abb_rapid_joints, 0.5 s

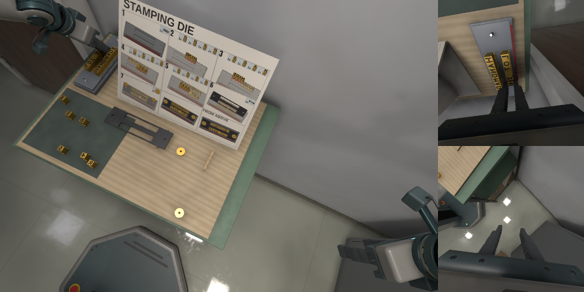R joints 99 74 -90 110 95 -97 -2, 511 -475 205, 0 1 -100, 61 -79 0, 50. L joints 101 50 -123 92 75 -47 -126, 739 391 58, 42 1 -91, -5 100 -1, 15. Torso joints 731. Base. Camera 381 -155 717, 35 7 -94, 46 -88 10
T_ROB_R: MoveAbsJ [99.2,74.4,-90.1,109.5,95.4,-96.9,-2.4], vmax, fine, tool0;
T_ROB_R: g_MoveTo 50.0;
T_ROB_L: MoveAbsJ [100.6,50.4,-123.0,91.8,74.7,-47.3,-126.4], vmax, fine, tool0;
T_ROB_L: g_MoveTo 15.0;
Set_torso [731.0];
Set_base [0.0,0.0,0.0];

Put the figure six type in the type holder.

T_ROB_R: MoveAbsJ [99.3,74.4,-90.1,109.5,95.4,-97.0,-2.4], vmax, fine, tool0;
T_ROB_L: MoveAbsJ [100.3,50.6,-122.3,92.6,73.3,-48.0,-125.5], vmax, fine, tool0;
T_ROB_L: g_MoveTo 0.0;
